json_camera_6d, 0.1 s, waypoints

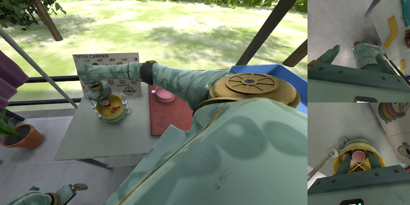R -295 -2 628, 0 62 78, 40 -72 57, 50. L -357 428 446, 0 62 78, 65 -60 47, 110. Base. Head -50 52. Camera 1384, 0 -62 -78
{"right": {"position": [-0.295, -0.002, 0.628], "rotation": [-0.919, -0.310, 0.245, 0.395, -0.719, 0.572], "gripper": 0.050}, "left": {"position": [-0.357, 0.428, 0.446], "rotation": [-0.762, -0.507, 0.403, 0.648, -0.596, 0.474], "gripper": 0.110}, "base": [0.000, 0.000, 0.000], "head": [-0.866, 0.899]}

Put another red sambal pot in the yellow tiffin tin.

{"right": {"position": [-0.290, -0.018, 0.607], "rotation": [-0.919, -0.313, 0.239, 0.394, -0.721, 0.571], "gripper": 0.050}, "left": {"position": [-0.356, 0.428, 0.445], "rotation": [-0.762, -0.507, 0.403, 0.648, -0.596, 0.474], "gripper": 0.110}, "base": [0.000, 0.000, 0.000], "head": [-0.866, 0.899]}
